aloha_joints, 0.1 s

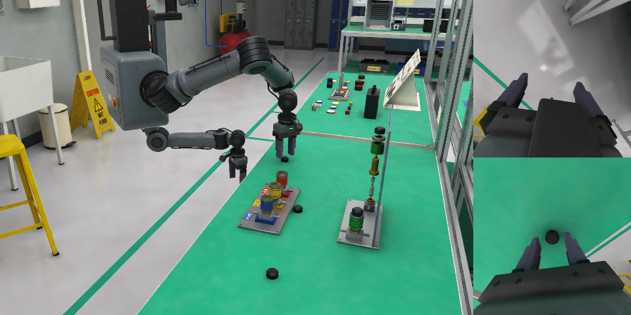R joints -49 136 35 108 -59 20 49, 475 -330 834, 0 0 -100, -99 -11 0, 48. L joints 12 -6 -24 82 -7 -95 31, 461 41 564, 0 0 -100, 0 -100 0, 94. Torso joints 253. Base. Camera -407 -1630 1468, 42 82 -39, 89 -46 0
[0.203, -0.103, -0.416, 1.432, -0.117, -1.659, 0.544, 1.00, -0.863, 2.371, 0.616, 1.879, -1.034, 0.341, 0.854, 0.51, 0.253, 0.000, 0.000, 0.000]

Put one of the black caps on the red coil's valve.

[0.203, -0.103, -0.416, 1.432, -0.117, -1.659, 0.544, 1.00, -0.892, 2.372, 0.610, 1.875, -1.010, 0.319, 0.857, 0.51, 0.253, 0.000, 0.000, 0.000]
